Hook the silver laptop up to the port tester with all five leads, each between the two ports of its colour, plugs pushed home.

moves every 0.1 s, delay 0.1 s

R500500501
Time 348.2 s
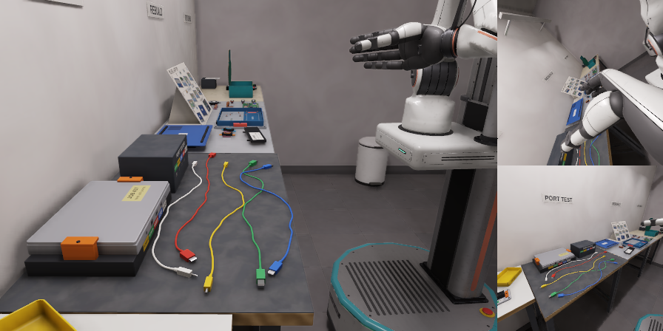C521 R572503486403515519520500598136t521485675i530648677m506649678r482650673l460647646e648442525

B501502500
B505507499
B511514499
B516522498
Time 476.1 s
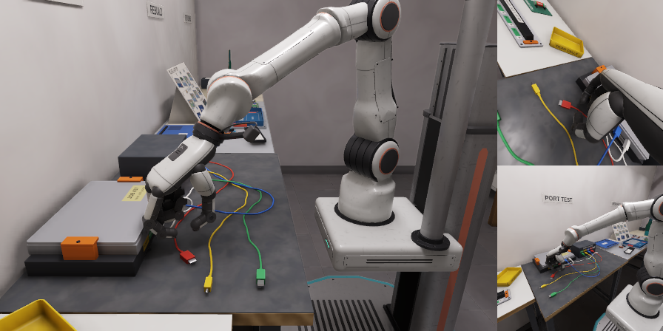C521 R471592405506600498414504450012t524543654i524591657m509561605r486557594l469556584e575487478

R501508496
R501503499
hold
hold
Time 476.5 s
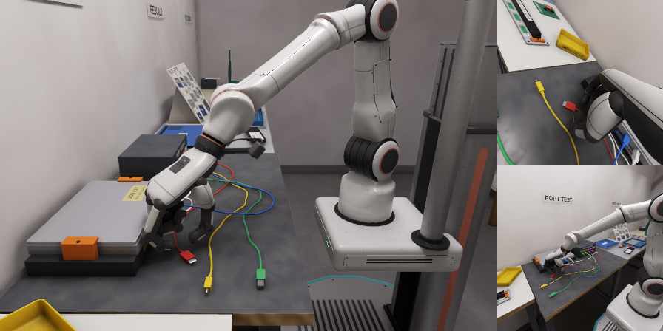C521 R471596403502600498416500446012t524543654i524591657m509561605r486557594l469556584e574487477

hold
R501502499500499500500
R502504497500498500500
R503507496500498500500
R503508496499498500500
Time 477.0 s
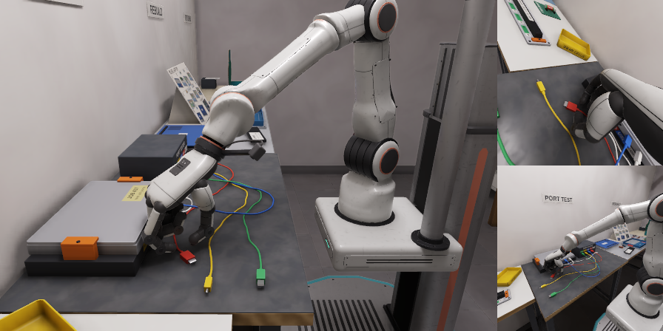C521 R471597402502600498417500445012t524543654i524591657m509561605r486557594l469556584e573488476

R502509498
R502508500
R502506500
R502504500
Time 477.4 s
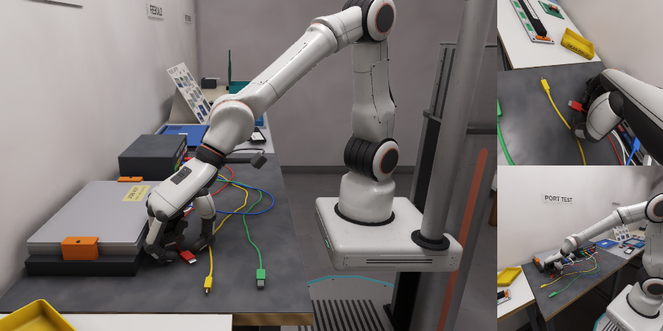C521 R472601400502600497418500443012t524543654i524591656m509561605r486557594l469556584e571488475

R502504500
Rt501499501
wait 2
R503504501t500504501i500496501
hold
R503504501
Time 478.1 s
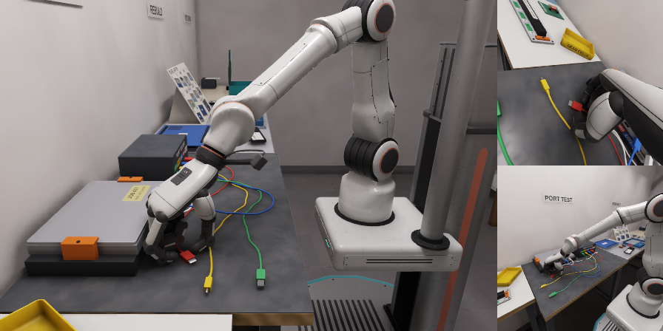C521 R471601400501600496418499443012t524543654i525591656m509561605r486557594l469556584e571488475

Rt501503500i501495500
hold
R503503502t501503500i501495500
R504499502i500496501
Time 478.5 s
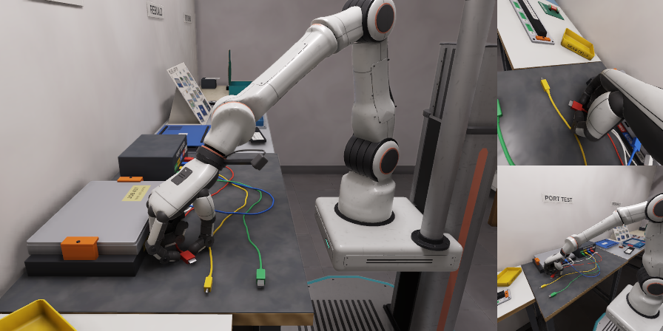C521 R472601400501600496418499443006t524546654i525586656m509561605r486557594l469556584e571488475

R506493503500501499500t501500499i500499499
R509486505499505496500t501505497i501494497m500500497r500501497l501500497
R511480507498510492500t501510495i502490494m500499495r500500496l501501496
R509481509499516487500t501511495i502489495r500500496
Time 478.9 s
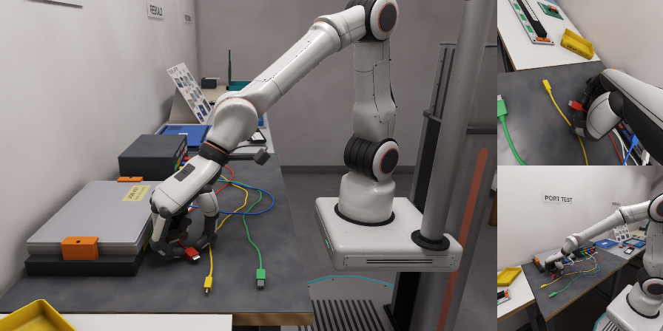C521 R474598401504600496416501446005t525547654i526585656m509562605r486557593l470556584e574487477

R505485511501522484500t501513495i502488495m500500495r500500496l501501496
R502489511503525483500m500500495r500500496
R500491511504526485500r500500496l500501497
R499491511506527487500m500500496r499501496l500501497
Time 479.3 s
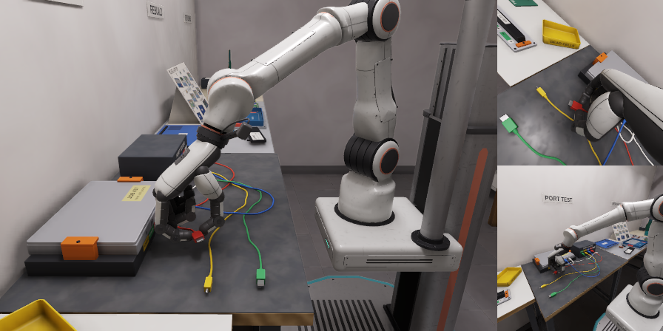C521 R478592405523597492406520473003t524548654i526583656m509561598r486557588l470557579e574487477

R499492511507528488500m500500496r499501496l500501497
R499494510508528491500
R499495510508529493500m500501497r500501497l500501497
R499495510509529495500
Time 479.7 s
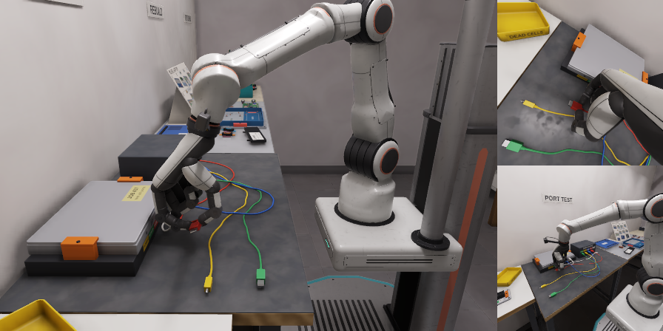C521 R478589409535593487408537515002t524548654i526583656m509561593r486558583l470558575e569489474

R498496510510529496500m500502498r500502498l500501498
R498496509510529498500
R498497509510528500500m500502498r499502498
R498497509510528501500
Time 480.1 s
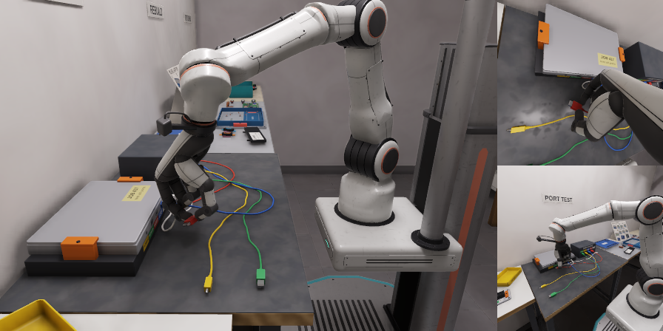C521 R477587413533593483426536557003t524548654i526583656m509563590r486559581l469559573e564491469

R497498509511529503500
R497498508511529504500
R497499508511528505500
R496500508511527507500
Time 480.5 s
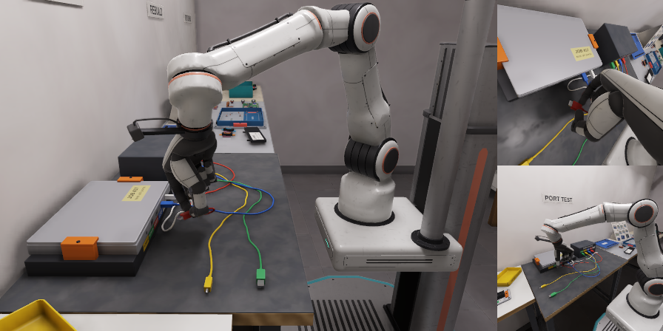C521 R475586416521597486457522587004t524548654i526583656m509564589r485560580l469560572e559494463

R496501508511527508500
R496502508511527509500
R494503508511525509500
R490507510508519507500
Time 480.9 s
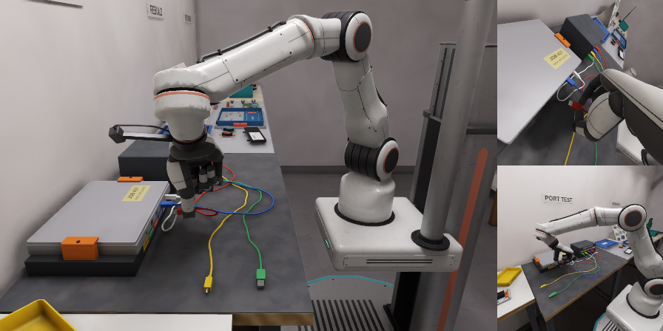C521 R472587420504600496494505600004t524548654i526583656m509564589r485560580l469560572e553498456

R488511511505512504500
R490510509502505502500
R495507504
R499502502500500500500
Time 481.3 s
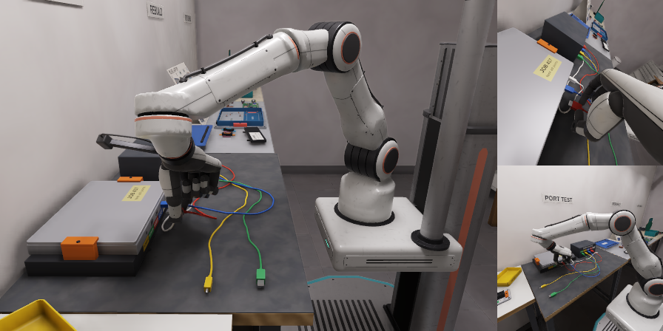C521 R467591424497600504514497599004t524548654i526583656m509564589r485560580l469560572e547503453

hold
hold
hold
R499499501500500499500t502518492i503482490m500500501r500501500
R497498501500499498500t503521490i504480488
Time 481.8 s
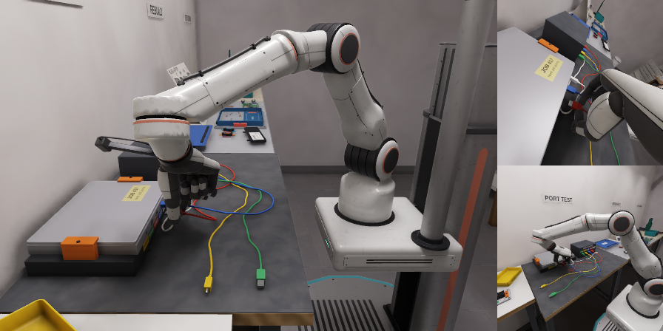C521 R466591424497600504514496599004t524548654i526583656m509564589r485560580l469560572e546503452

R494497501501499496500t503522490i505478488
R493497501501499495500
R494498500501499496500m500500499
R496498500500500497500
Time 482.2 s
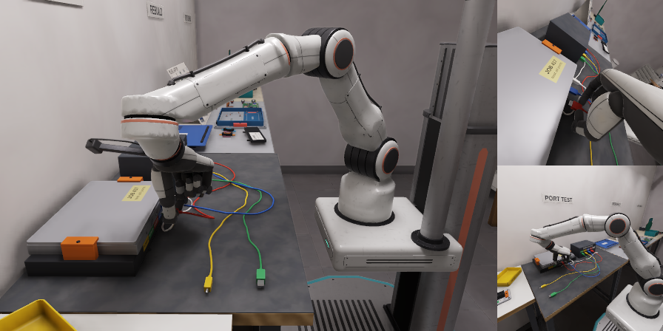C521 R464591425502600505512495599004t524548654i525583656m509564590r486561580l469560572e543506451

R499498501500500499500
hold
R501499501
hold
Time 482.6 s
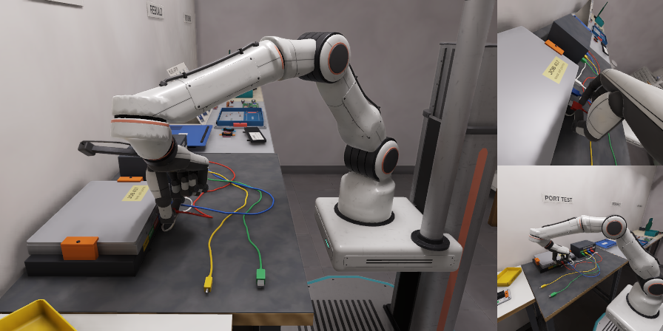C521 R463590425505600506512494599004t524548654i525583656m509564589r486561580l469560572e541508450

hold
R499499500
R498499501500499500500
R498499501
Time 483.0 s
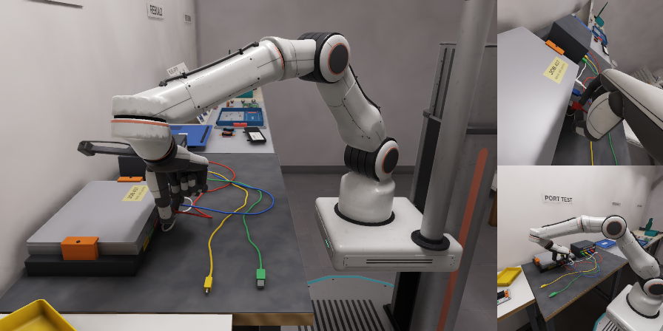C521 R463590424505600506512494599004t524548654i525583656m509564589r486561580l469560572e541508450

R499498501
R499499501
R499500502
hold
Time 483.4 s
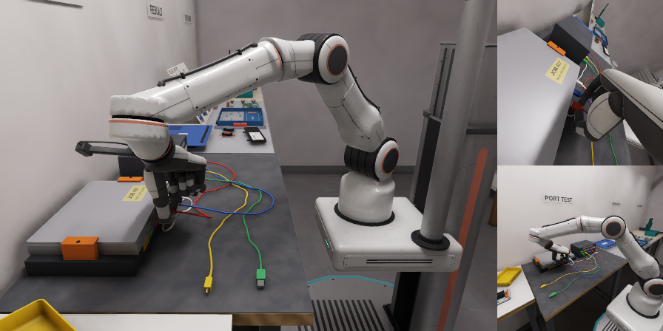C521 R462590424505600506511494599004t524548654i525583656m509564589r486561580l469560572e540508450

R499498500500500500500
R499498500501500500500
R499499501502500500500
R498499501
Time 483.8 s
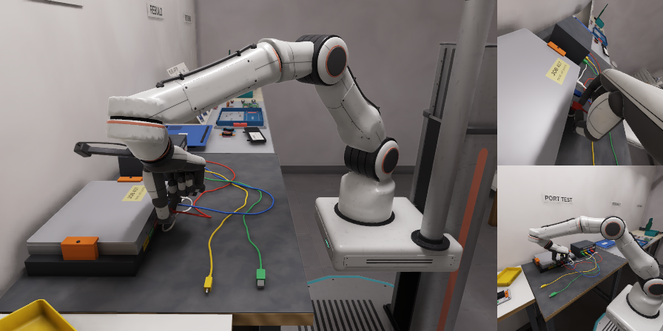C521 R461590424505600507511493599004t524549654i525583656m509564589r486561580l469560572e540509449

R497499501
R497500501
R497500501501499500500
R496500501i505477486
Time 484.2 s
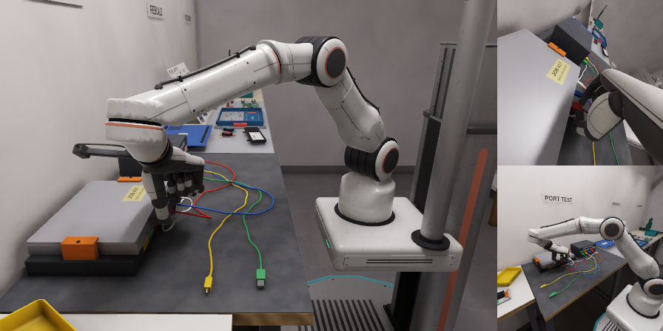C521 R461591424505600508511492599004t523549654i525583657m509564589r486561580l469560572e539510449

R495500501501500500500
hold
hold
hold
hold
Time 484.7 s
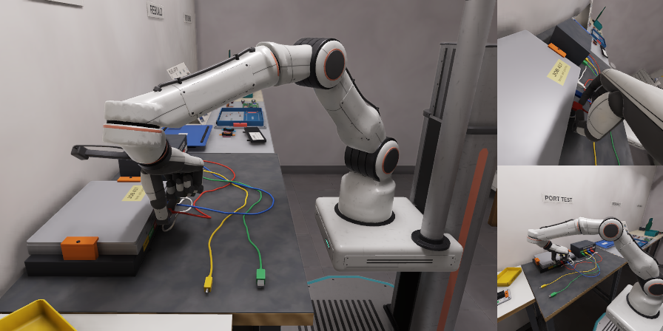C521 R460591424505599509512490599004t523549654i525584657m509564589r486561580l469560572e539511448

hold
R496500501501499500500
R495500501502499500500
R495500500503499500500
R494500501503498500500t505522489i505478487
R493500501503498500500
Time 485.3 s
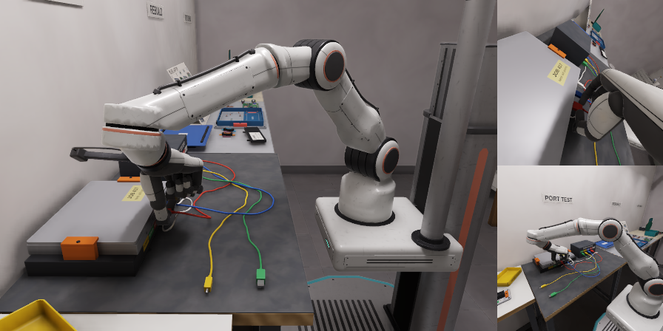C521 R460591425505599511512488599004t522549654i525584657m509564589r486561580l469560572e538512447

R493500501503498500500
R492501501503498500500
R492500502
R492500502502498501500
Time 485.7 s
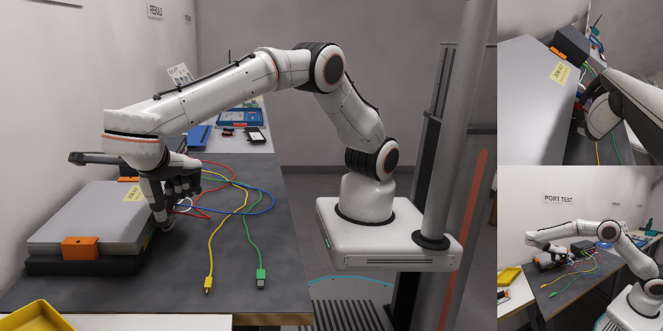C521 R459591425504599515510485598003t521550654i525585657m509564589r486561580l469560572e537513446

R491500502
R492500502502498500500
R491500502
R491500502
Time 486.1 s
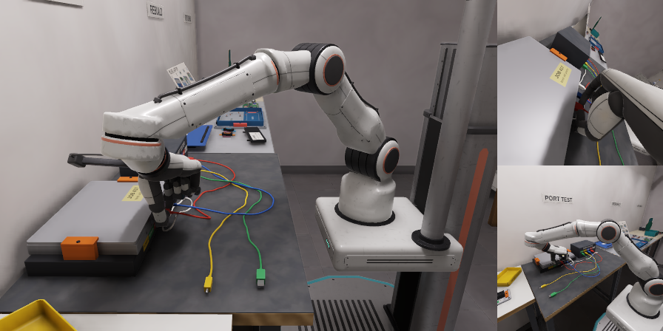C521 R459591425502599517509483598003t521550654i525585658m509564589r486561580l469560572e537513445

hold
hold
R497499501500499500500t504511495i503487494
R500499501500500500500t501500500i500499500
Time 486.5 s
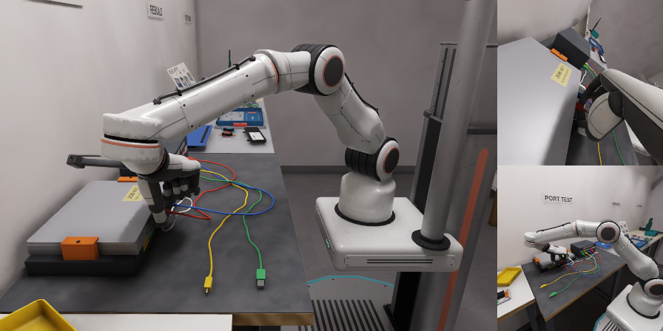C521 R458591425502598517509483598003t520550654i525585658m509564589r486561580l469560572e537514445

R501499501t500499500i500501500
Rt500498500i500502500
R502497500t500498500
R506493499500499500500t500497500i500502500
